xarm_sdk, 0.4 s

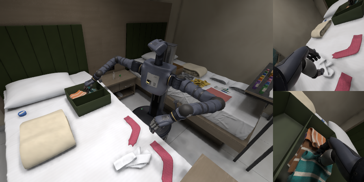R 448 -550 648, 14 -12 -98, 92 -34 17, 2, tips 7 33 124, 21 47 124, 2 51 127, -13 49 122, -28 49 109. L 529 289 802, 11 -14 -98, -63 76 -17, 38, tips 15 -20 124, 21 -73 125, 4 -73 125, -12 -74 122, -28 -76 109. Base. Camera 1055 478 1437, -68 -47 -56, -60 79 7
right.set_servo_cartesian([448.4, -550.4, 647.7, 170.2, 3.7, 68.9])
right.set_gripper_position(14)
right.move_thumb(6.8, 32.5, 123.8)
right.move_index(21.1, 46.8, 124.5)
right.move_middle(2.4, 51.4, 127.0)
right.move_ring(-13.1, 48.6, 122.2)
right.move_little(-27.6, 48.8, 109.3)
left.set_servo_cartesian([529.4, 289.4, 802.0, -170.0, -0.5, -140.4])
left.set_gripper_position(333)
left.move_thumb(15.2, -20.5, 124.2)
left.move_index(20.7, -72.9, 125.2)
left.move_middle(3.8, -73.2, 125.4)
left.move_ring(-12.4, -73.6, 121.7)
left.move_little(-28.0, -75.8, 109.5)
base.move(0.0, 0.0, 0.0)

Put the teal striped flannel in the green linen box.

right.set_servo_cartesian([456.4, -550.2, 656.9, 168.3, 3.4, 68.9])
right.set_gripper_position(0)
right.move_thumb(20.5, 76.7, 101.3)
right.move_index(17.4, 24.9, 112.4)
right.move_middle(5.6, 35.4, 118.2)
right.move_ring(-12.6, 46.7, 121.3)
right.move_little(-27.0, 49.1, 109.2)
left.set_servo_cartesian([529.5, 289.5, 801.9, -169.9, -0.5, -140.4])
left.move_thumb(14.9, -19.8, 124.2)
left.move_middle(3.8, -73.6, 125.2)
left.move_ring(-12.4, -74.3, 121.6)
left.move_little(-28.0, -75.9, 109.5)
base.move(0.1, 0.0, 0.0)
